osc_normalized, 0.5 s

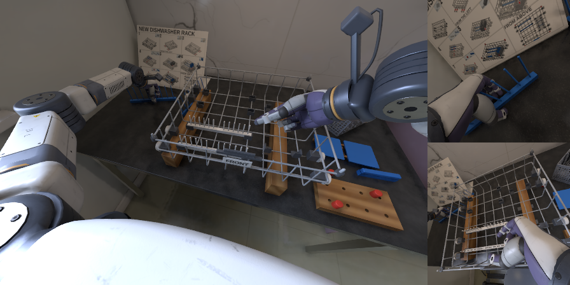R 415 -19 259, -14 81 -57, 84 -20 -50, 27, tips 16 18 125, 15 76 126, 7 43 74, -10 40 66, -21 39 60. L 702 525 15, 0 0 -100, -96 -27 0, 31, tips 15 -24 124, 21 -70 126, 4 -70 126, -12 -70 122, -27 -73 109. Base. Camera 122 21 509, 59 17 -79, 28 -96 0

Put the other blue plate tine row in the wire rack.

[0.000, 0.000, 0.000, 0.000, 0.000, 0.000, 0.43, 0.000, 0.000, 0.000, 0.000, 0.000, 0.000, 0.000, 0.000, 0.000, 0.000, 0.000, 0.000, 0.000, 0.000, 0.000, 0.000, 0.000, 0.000, 0.000, 0.000, 0.000, 0.65, -0.003, -0.049, -0.004, 0.000, 0.057, -0.005, 0.000, 0.055, -0.003, 0.000, 0.046, 0.000, 0.005, 0.049, -0.004, 0.000, 0.000, 0.000]
